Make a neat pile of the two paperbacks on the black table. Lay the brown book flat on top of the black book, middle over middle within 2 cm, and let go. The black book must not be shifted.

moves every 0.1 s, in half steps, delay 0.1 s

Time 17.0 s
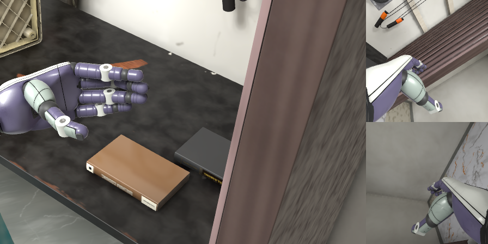C539 R445645260586485548550540423093t515490622i521603619m504605623r487605619l472601598e357717247 L490600377585484449449503414093t515510622i521397619m504395623r487394619l472398598e458684352

hold
Lt500502500i500498499m500499500
Lt500509498i500490495m500494497r500497499l500499500
Lt498518493i500480488m500485491r500491495l499494496
Lt500522487i500476482m500479485r500480487l499489492
Lt502518486i500484486m500480485r500480485l498483485
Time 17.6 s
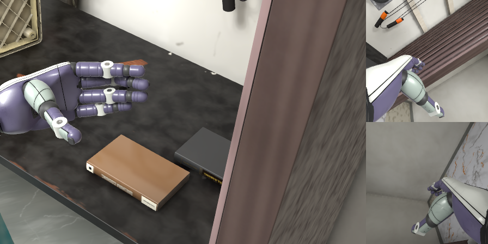C539 R445645260586485548550540423093t515490622i521603619m504605623r487605619l472601598e357717247 L490600377585484449449503414093t514523618i521382612m504385617r487388617l471395596e458684352

Lt500510489m500490490r500485488l498485484
Lt500504494i500497496m500494493r500494494
Lm500497497r500495495
Li500501501m500499500r500499499
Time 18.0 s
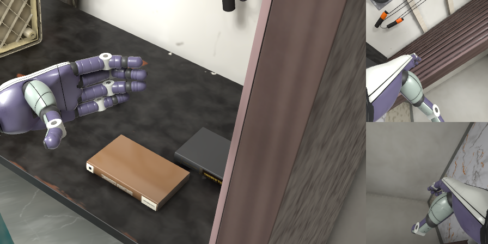C539 R445645260586485548550540423093t515490622i521603619m504605623r487605619l472601598e357717247 L490600377585484449449503414093t515537605i521370600m504369604r487370603l469378580e458684352

L505504506501500502500t500497502i500506505m500504504r500507505l501504505
L511512514503500505500t500493505m500505505r500506505
L523526529508500512500t500495503i500506505m500505504r500506505l501504505
R498498501 L534540541511500517500t500495503i500505504m500505504r500504503l501503503
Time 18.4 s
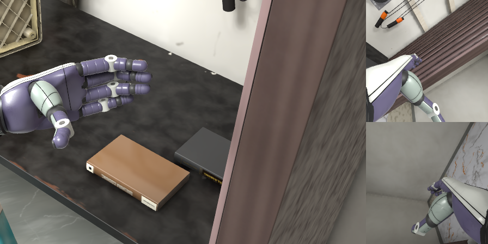C539 R445646260586485548550540423093t515490622i521603619m504605623r487605619l472601598e357717247 L492602379585487449449503414093t515533608i521375604m504373607r487375606l470381584e458684353

L541552553513500522500t500496504i500504503m500505504
L545560560518500527500t500496503i500502501m500501501
L540566565518500529500t500487507i500506503m500504501
L537570567518498529500t500499501i500501501m500501501
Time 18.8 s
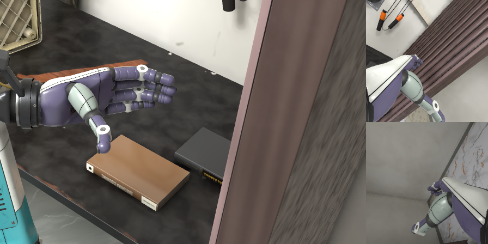C539 R445645260586485548550540423093t515490622i521603619m504605623r487605619l472601598e357717247 L501615391585508449448504415093t515528612i521379607m504377611r487378608l471384586e459687362

L531570567518498529500t500496502i500501501m500502501
L525570570518500531500t501490505i500503502m500503502
L519570571518500531500t500502500i500499500m500499500
L514570571519498531500t500506498i500498499m500499500l500501501e484522568
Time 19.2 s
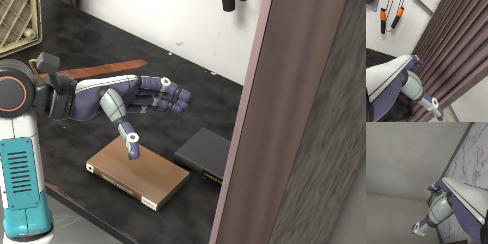C539 R445645260586485548550540423093t515490622i521603619m504605623r487605619l472601598e357717247 L508631406581534451447504415093t515519617i521383610m504380612r487378608l471384586e458692375

L508570572519498531500
L503570574518500529500
L498568574518500529500
L497568575518498529500
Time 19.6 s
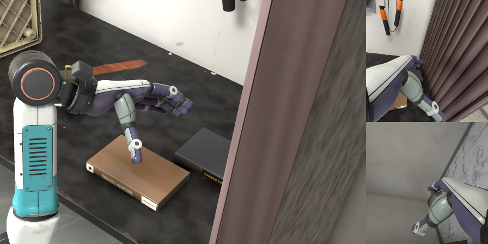C539 R445645260586485548550540423093t515490622i521603619m504605623r487605619l472601598e357717247 L509648422570557458446505416093t515527614i521380608m504378612r487378608l471385587e454697388

L490568576518498527500
L485570574517500525500
L481570571517500525500
L478572569515498526500
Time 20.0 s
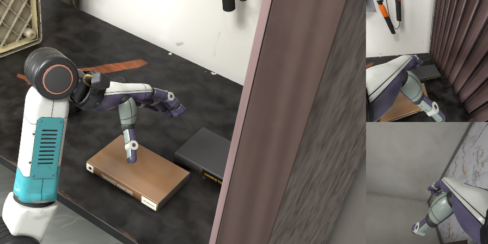C539 R445645260586485548550540423093t515490622i521603619m504605623r487605619l472601598e357717247 L507664438557575467445505417093t515527613i521380608m504378612r487378608l471385587e448701399

L475572563514498524500
L473574558515500522500
L477574544511500517500
L485568529507500510500
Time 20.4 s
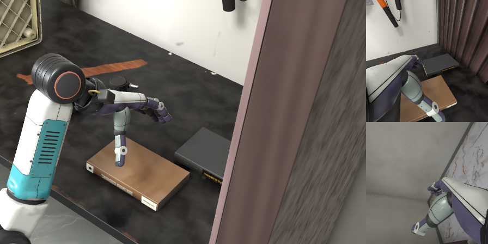C539 R445645260586485548550540423093t515490622i521603619m504605623r487605619l472601598e357717247 L501681452543587476445504417093t515527613i521380608m504378612r487378608l471385587e441707406

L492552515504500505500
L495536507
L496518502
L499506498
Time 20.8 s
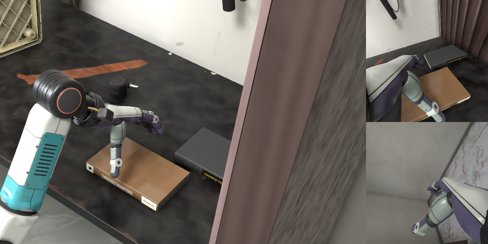C539 R445645260586485548550540423093t515490622i521603619m504605623r487605619l472601598e357717247 L499691455540589478444505417093t515527613i521380608m504378612r487378608l471385587e435713405

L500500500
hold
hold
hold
